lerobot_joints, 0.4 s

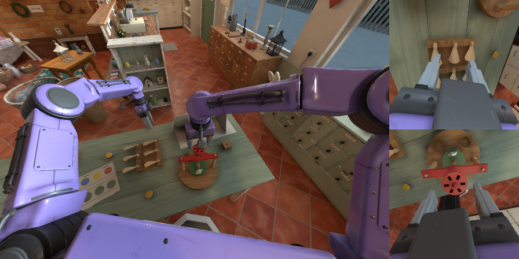R joints 133 5 55 100 -27 -72 71, 418 30 1069, 0 0 -100, 32 -95 0, 70. L joints 114 29 25 60 4 -93 -46, 564 320 983, -28 -25 -93, -90 -25 34, 50. Torso joints 820. Base. Camera 125 10 1530, 62 8 -78, 13 -99 0
{"right_j1.pos": 133.0, "right_j2.pos": 5.0, "right_j3.pos": 55.4, "right_j4.pos": 100.5, "right_j5.pos": -26.8, "right_j6.pos": -71.7, "right_j7.pos": 71.3, "right_grip.pos": 75, "left_j1.pos": 113.8, "left_j2.pos": 29.3, "left_j3.pos": 24.7, "left_j4.pos": 60.3, "left_j5.pos": 4.0, "left_j6.pos": -92.9, "left_j7.pos": -45.8, "left_grip.pos": 54, "t1.pos": 820.4, "forward.pos": 0.0, "left.pos": 0.0, "turn_left.pos": 0.0}

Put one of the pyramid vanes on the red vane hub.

{"right_j1.pos": 134.6, "right_j2.pos": 12.9, "right_j3.pos": 53.5, "right_j4.pos": 106.4, "right_j5.pos": -29.3, "right_j6.pos": -72.2, "right_j7.pos": 69.6, "right_grip.pos": 75, "left_j1.pos": 122.0, "left_j2.pos": 32.4, "left_j3.pos": 19.9, "left_j4.pos": 79.5, "left_j5.pos": -7.6, "left_j6.pos": -73.5, "left_j7.pos": -45.9, "left_grip.pos": 36, "t1.pos": 819.9, "forward.pos": 0.0, "left.pos": 0.0, "turn_left.pos": 0.0}
